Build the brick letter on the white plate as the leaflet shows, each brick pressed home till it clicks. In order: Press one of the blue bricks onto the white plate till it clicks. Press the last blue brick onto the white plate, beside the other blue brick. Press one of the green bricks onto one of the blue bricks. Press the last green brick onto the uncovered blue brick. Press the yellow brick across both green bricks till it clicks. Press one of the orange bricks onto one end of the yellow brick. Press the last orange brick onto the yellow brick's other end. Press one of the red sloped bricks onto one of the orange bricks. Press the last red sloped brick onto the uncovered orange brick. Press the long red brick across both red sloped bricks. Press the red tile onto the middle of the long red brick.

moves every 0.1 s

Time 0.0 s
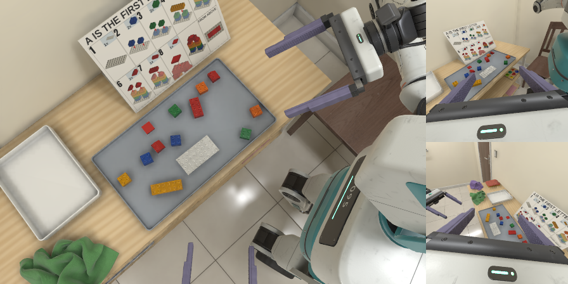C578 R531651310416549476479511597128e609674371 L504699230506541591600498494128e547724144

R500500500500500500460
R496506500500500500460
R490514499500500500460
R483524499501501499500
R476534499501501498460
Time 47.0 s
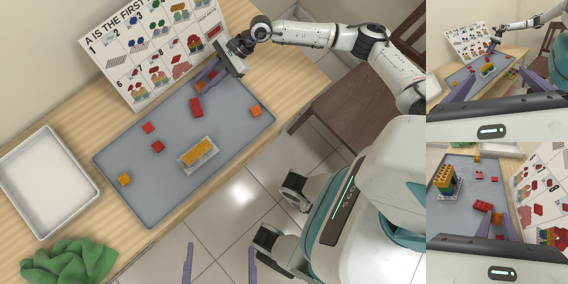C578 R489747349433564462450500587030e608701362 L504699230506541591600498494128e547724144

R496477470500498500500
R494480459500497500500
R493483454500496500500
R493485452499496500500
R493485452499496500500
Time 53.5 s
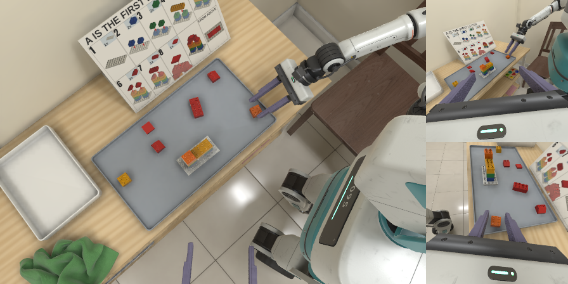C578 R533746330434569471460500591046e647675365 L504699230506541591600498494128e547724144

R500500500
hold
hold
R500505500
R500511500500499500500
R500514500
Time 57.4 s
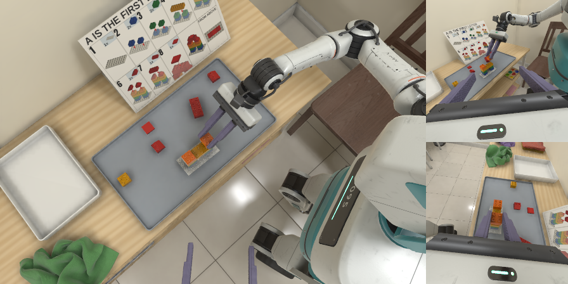C578 R493728299444569455438500578030e597698361 L504699230506541591600498494128e547724144

R497506498
R500505500
R500503500
R500502500
hold
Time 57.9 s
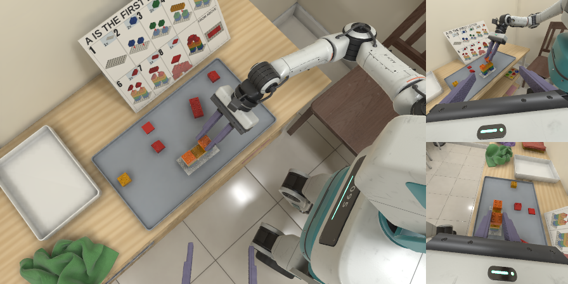C578 R492730298443569455438500578030e597699361 L504699230506541591600498494128e547724144

hold
hold
hold
R500505500500499499500
R500509500
R500510500
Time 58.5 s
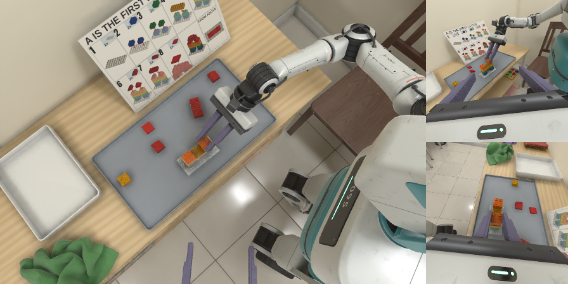C578 R492733298445570454437500578030e597699360 L504699230506541591600498494128e547724144

R501509500
R500506500
R500504500
R500504500
R500504500
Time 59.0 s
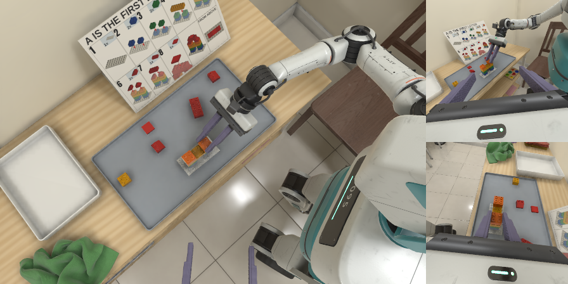C578 R493736298444569455437500578030e598701360 L504699230506541591600498494128e547724144

R500506500500501499500
R500508500
R500509500501500498500
R500510500
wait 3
R501504500
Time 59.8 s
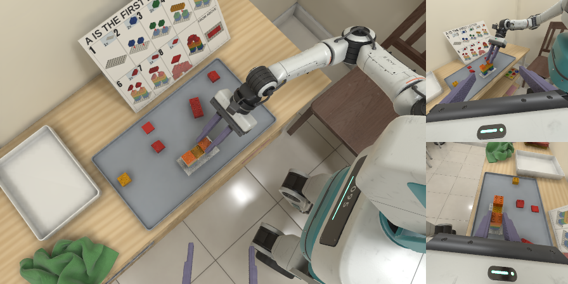C578 R492736298444569455437500578030e597701360 L504699230506541591600498494128e547724144

R501501500500500500500
R501500500
R501500500500500499516
R500500500
R500500500500500500500
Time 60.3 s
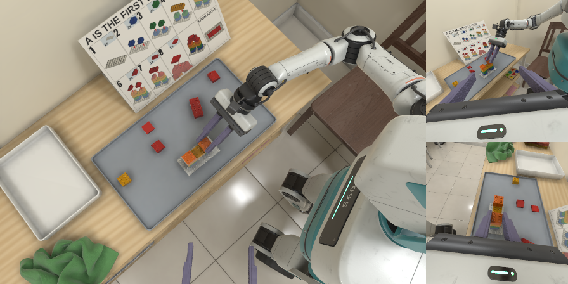C578 R493736298444570455437501578030e598701360 L504699230506541591600498494128e547724144

hold
hold
hold
hold
hold
R500491500
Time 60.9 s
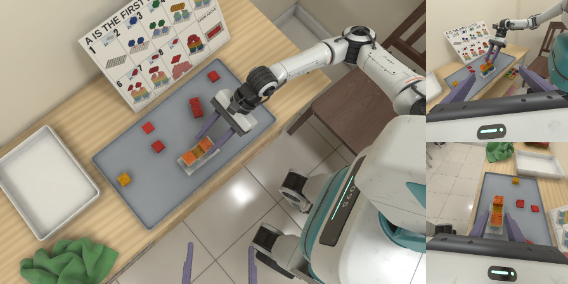C578 R493736298444570455437501578046e598701360 L504699230506541591600498494128e547724144

R497482500
R487477501499499501500
R475478501
R464488501499499502500
R456498501498499503500
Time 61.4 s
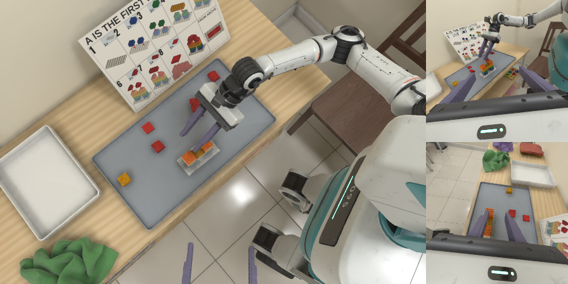C578 R480727298444567452436500577046e588698358 L504699230506541591600498494128e547724144

R454506502498498503500
R455509502498498503500
R458514501498499503500
R463519502499499503500
R472523502499500502500
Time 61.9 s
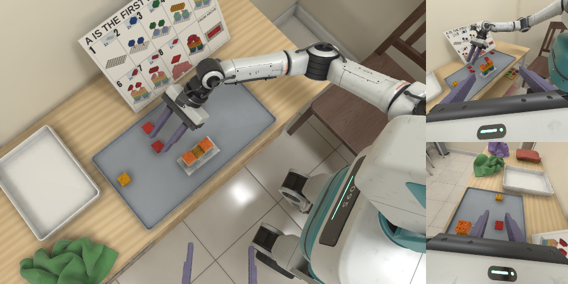C578 R458734299443563448433501574046e572699347 L504699230506541591600498494128e547724144

R481525502499500502500
R489524501
R495520501
R499515500500500501500
R500510500
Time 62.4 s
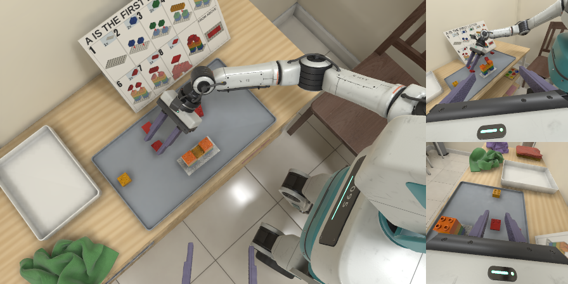C578 R454745299442561447433500574046e568702340 L504699230506541591600498494128e547724144

R500505500
hold
hold
hold
R500506501
R500512501
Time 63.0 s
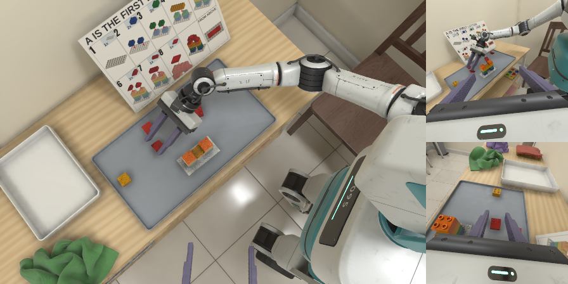C578 R454746299442561447433500574046e568703340 L504699230506541591600498494128e547724144

R500514500
R500512500
R500509500
R499505499
hold
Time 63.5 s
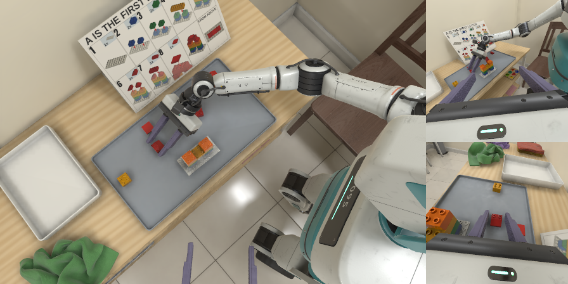C578 R454752299442561447433500574046e568705338 L504699230506541591600498494128e547724144

R500501500
R501500501500500500460
R501500501500500500460
R500500500500500500460
R500500500500500500460
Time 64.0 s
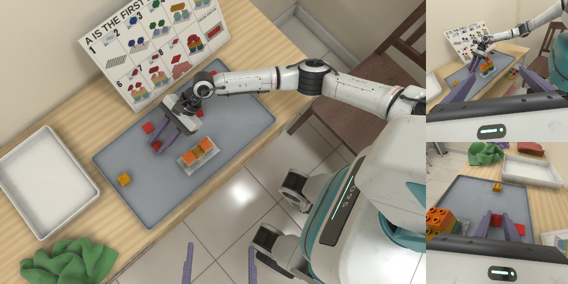C578 R454752299442561447433500574031e568705338 L504699230506541591600498494128e547724144

R500500500500500500490
R500500500500500500490
R500500500500500500490
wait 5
R500490500
R502478500
R511468499500501500500
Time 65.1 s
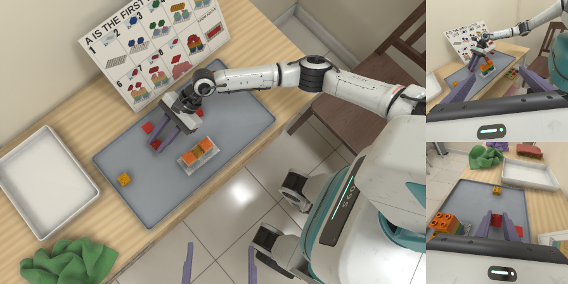C578 R454748299441561447433500574030e569704340 L504699230506541591600498494128e547724144

R521464499
R533466498500501500500
R541471497500501500500
R545475497499501499500
R545476497499501499500
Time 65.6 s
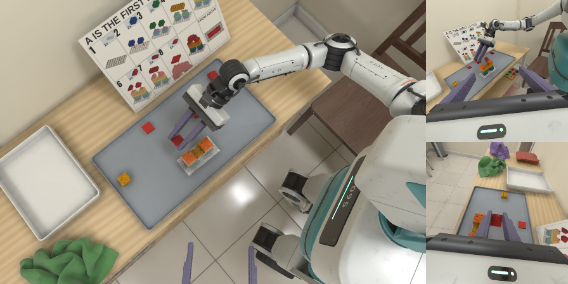C578 R475729298439562450436500577030e584701354 L504699230506541591600498494128e547724144

R542479497499501500500
R537483498
R530490498500500499500
R523498498500500499500
R513504499
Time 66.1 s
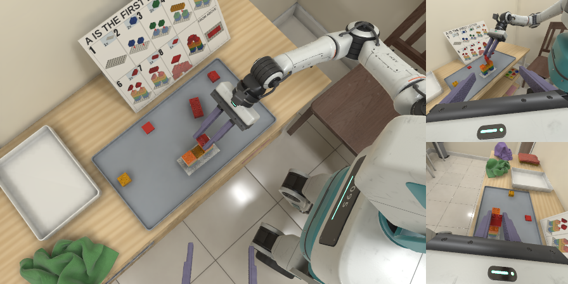C578 R492723297439562450437500578030e599698362 L504699230506541591600498494128e547724144

R504507500
R500506500
hold
R500501500
hold
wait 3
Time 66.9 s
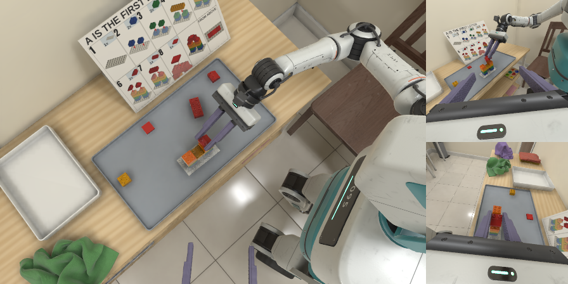C578 R492725297439562450437500577030e600699361 L504699230506541591600498494128e547724144

R500505500
R500510500
R500510500
R500508500500501500500
R500506500
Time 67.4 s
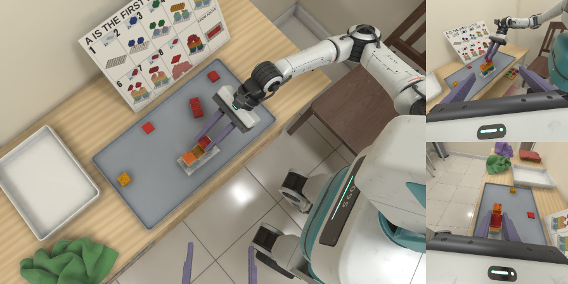C578 R492730297439562450437500578030e601701361 L504699230506541591600498494128e547724144

R500505500
R500505501
R500504500
R500505500
R500507500501500498500
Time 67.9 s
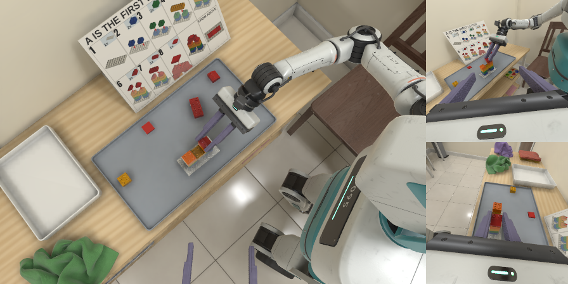C578 R492731297438561450437500578030e601701360 L504699230506541591600498494128e547724144

R500509500
R500510500
hold
hold
R501504501500500499500
R501501501500500500500
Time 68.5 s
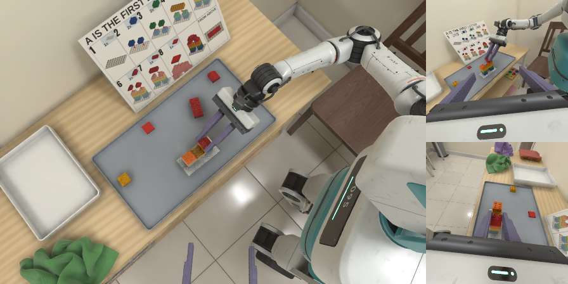C578 R492731297439562451437500578030e601702360 L504699230506541591600498494128e547724144

R501500501
R500500500500500500515
R500500500
hold
hold
hold
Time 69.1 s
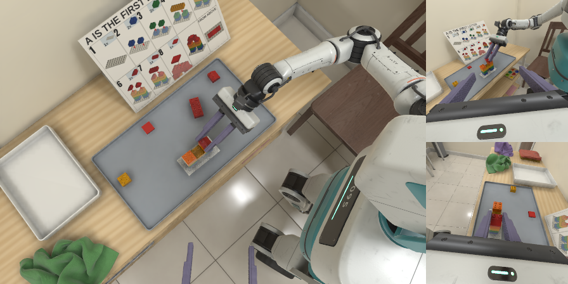C578 R492731297439561451437500578030e602702360 L504699230506541591600498494128e547724144

hold
hold
hold
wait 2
R500490500500502500500
R500481502500505499500
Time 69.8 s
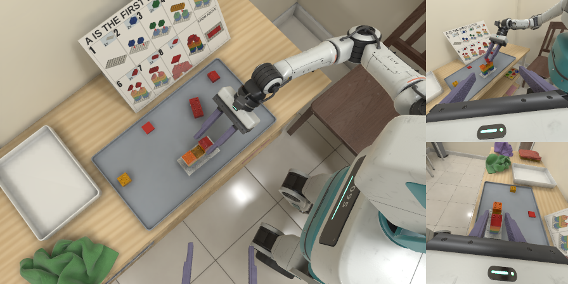C578 R492730297438561451438500579045e601701361 L504699230506541591600498494128e547724144

R500480506501511498500
R501484511502516498503
R501489515502518498500
R502495517501519497500
R502499517501519497500
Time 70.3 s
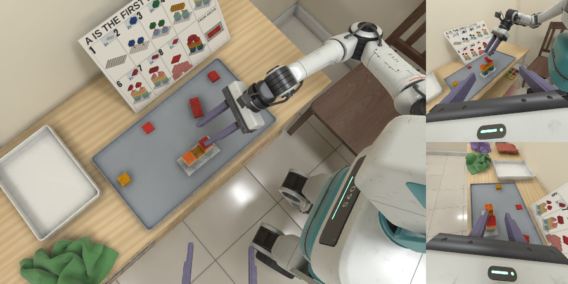C578 R493722304430565472463500593049e601699362 L504699230506541591600498494128e547724144

R502501517501519497500
R502503516500519497500
R501504515500519497500
R502504515501518497500
R502504514500518497500
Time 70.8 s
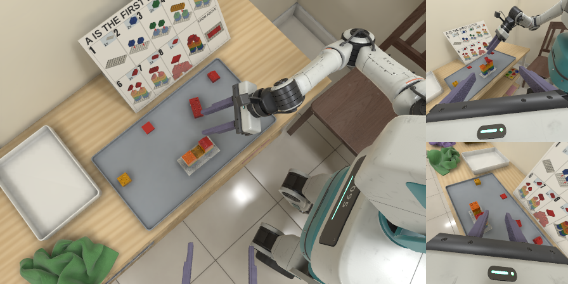C578 R493723312428569496494500600048e597703359 L504699230506541591600498494128e547724144

R502504514500519497500
R502504514500519497500
R502504513500519497500
R502504513499519497500e481501490
R501504513499519497500e480492495
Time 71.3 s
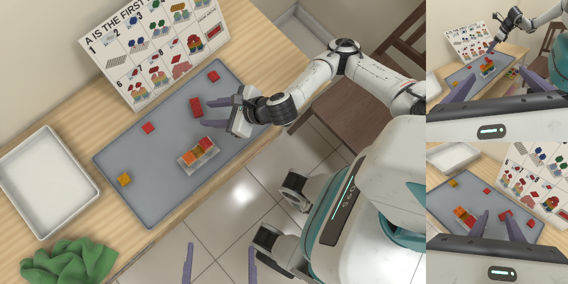C578 R495726320436573522533501594048e588705353 L504699230506541591600498494128e547724144

R501503513499518497500e480485500
R502503513499518497500e480482501
R502503512498519497500e481482500
R502503512498519497500e481480499
R502504512498518497500e483479500
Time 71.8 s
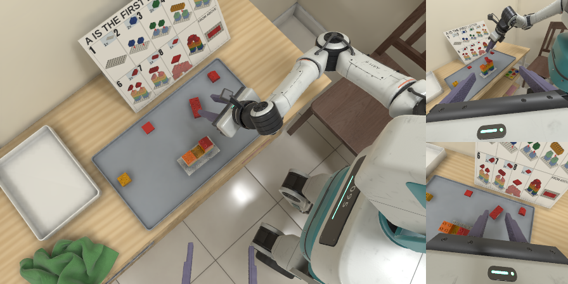C578 R496728327451577541564500577048e578696353 L504699230506541591600498494128e547724144

R502504513498518498500e484480499
R502503513498519498500e485482498
R502503512498519498500e484479497
R502503512498518498500e486478498
R502503512497518499500e488481497
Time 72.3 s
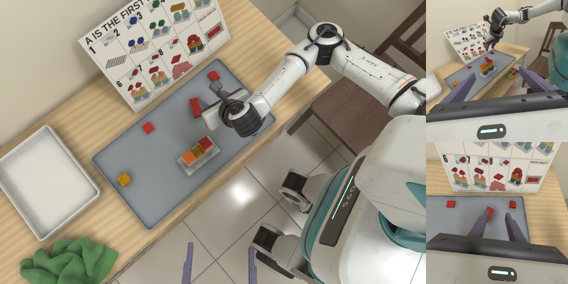C578 R497730334471580552587500550048e569685352 L504699230506541591600498494128e547724144

R502503512497519499500e489481497
R502503512497519499500e489482496
R502503512497518499500e491481497
R502503512497518499500e491482496
R502503512497518500500e492483496
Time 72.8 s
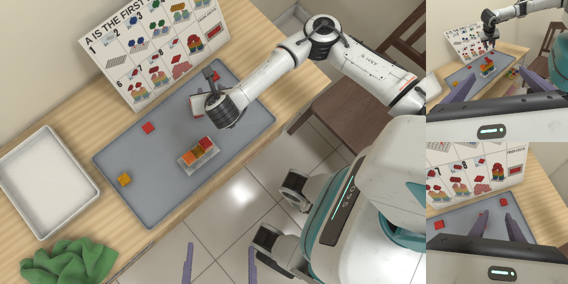C578 R498731341492584554599500516048e563675350 L504699230506541591600498494128e547724144

R502504513497519500500e493482496
R502503513497519500500e493483495
R502503513497518500500e494489495
R502504513497518501500e496497496
R501504513497518501500e497501496
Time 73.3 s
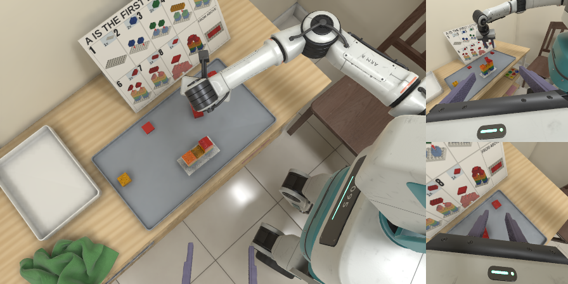C578 R499733348510587549598500480048e560668347 L504699230506541591600498494128e548724144

R502504513497518501500
R502504514497518501500
R502505514497519502500
R502507514498519502500
R502509514498518502500
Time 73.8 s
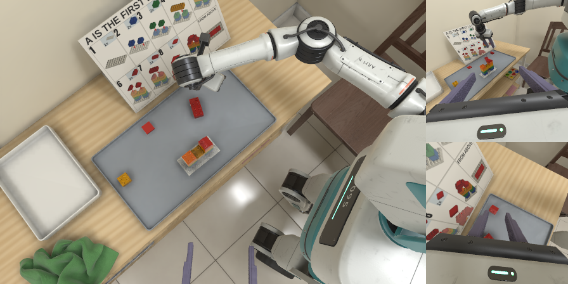C578 R500736355522589539586500450048e558670345 L504699230506541591600498494128e547724144

R502511514498518502500
R501512513498518502500
R501515510498518502500
R501517507499516502500
R500515504499510502500
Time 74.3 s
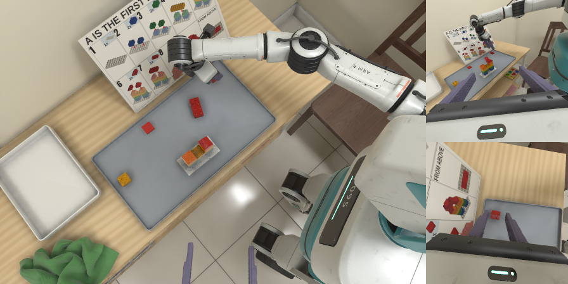C578 R501744362531592524562500421048e554674340 L504699230506541591600498494128e547724144

R500511502500505501500
R500506500
R500502500
hold
hold
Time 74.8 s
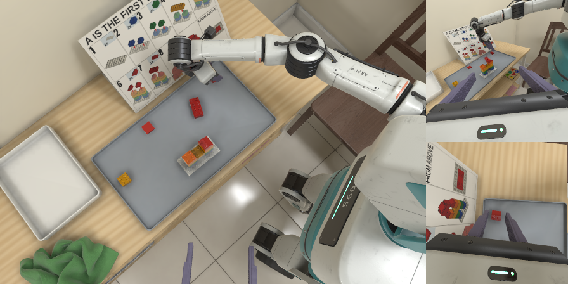C578 R501747362532592523558500419048e554675338 L504699230506541591600498494128e547724144

hold
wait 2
R500506500
R500512500
R500514500
R499512500
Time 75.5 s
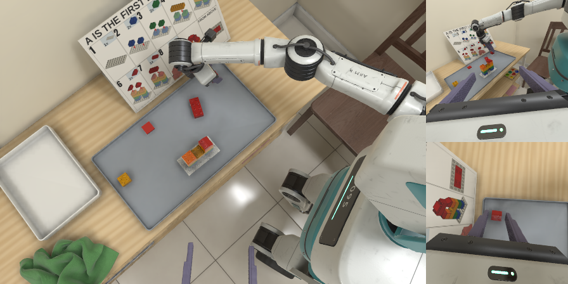C578 R501751362532592523558500419048e553677337 L504699230506541591600498494128e547724144

R500509500
R500506500
hold
hold
hold
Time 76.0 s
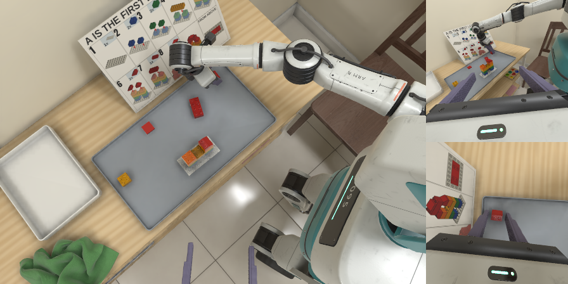C578 R501754362532592523558500419048e553678336 L504699230506541591600498494128e547724144

R500500500500500500460
R500500500500500500460
R500500500500500500460
hold
R500500500500500500461
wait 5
R500490500500499500500
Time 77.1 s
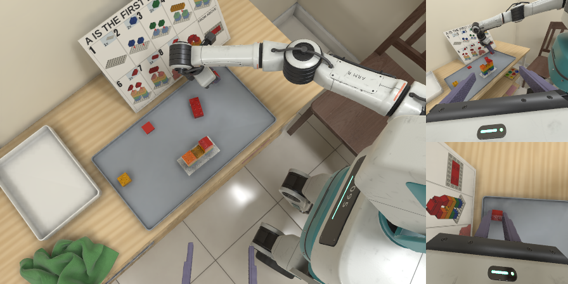C578 R501754362532592523558500419030e553678336 L504699230506541591600498494128e547724144

R499481498500496500500
R498479492500490500500
R497483486500484500500
R496486483500482500500
R496490482499482499500
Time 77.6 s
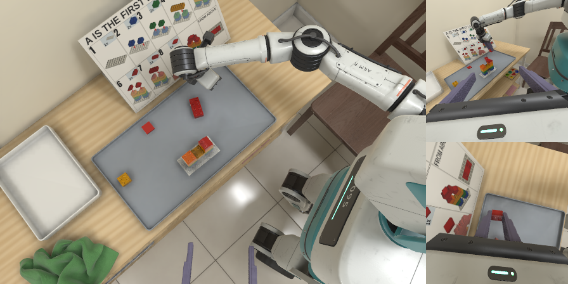C578 R499744357525592530575501433030e557674343 L504699230506541591600498494128e547724144

R496492482499481499500
R495493483500481500500
R495493483500481500500
R496494484499482500500
R496494485499482500500
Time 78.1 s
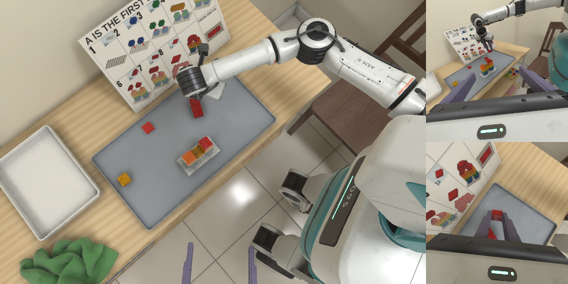C578 R497740347514592537593501464030e559672346 L504699230506541591600498494128e547724144

R496494485500481500500
R496494486500481499500
R496494486500482499500
R496494486499482500500
R497495486499481500500
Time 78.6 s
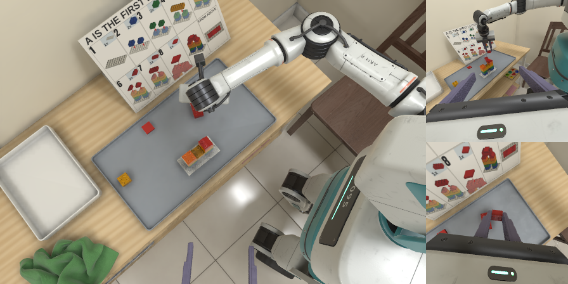C578 R495737340500592539600500499030e561670348 L504699230506541591600498494128e547724144

R497495486500481500500
R496495486500482500500
R496494486500482500500
R496494487500481500500
R497495487500481500500
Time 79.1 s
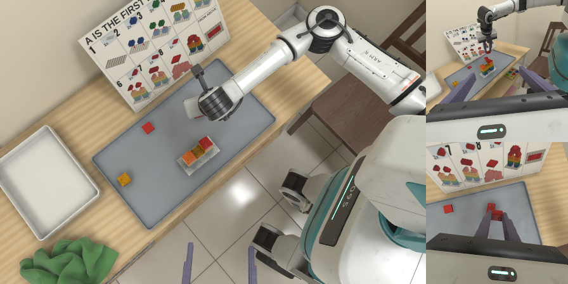C578 R493734332486592537594500535030e563667351 L504699230506541591600498494128e547724144

R497496487499481500500
R496495487499481500500
R496494487500482500500
R497495487500482500500
R497495486500481500500
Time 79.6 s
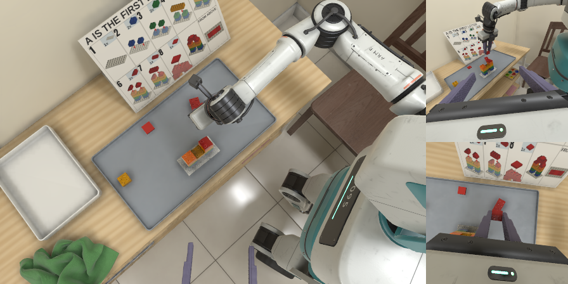C578 R491731325474592529576500565030e566666353 L504699230506541591600498494128e547724144

R497495486500481500500
R496495487500481500500
R496495487500481500500
R496494486499482500500
R497494486499482500500
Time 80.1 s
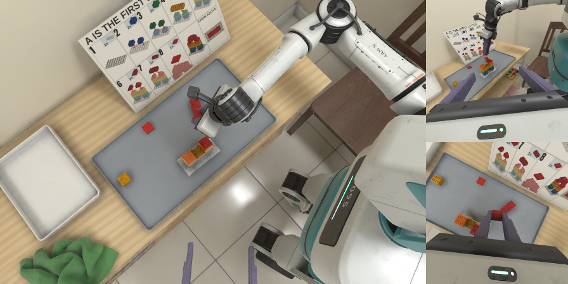C578 R489728317466592518547500588030e568665355 L504699230506541591600498494128e547724144

R497495487500481500500
R496495487500481500500
R496494486500481500500e500495501
R496494485500481500500e501495501
R497494485500481500500
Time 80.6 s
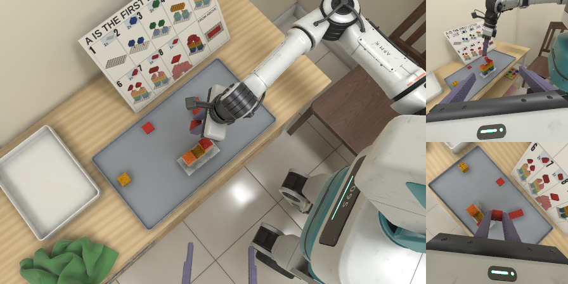C578 R487725309461592505513500599030e569663356 L504699230506541591600498494128e547724144

R497495485500482500500
R496494485499482500500
R496494484499481500500
R496494483500481500500
R496494483500481500500
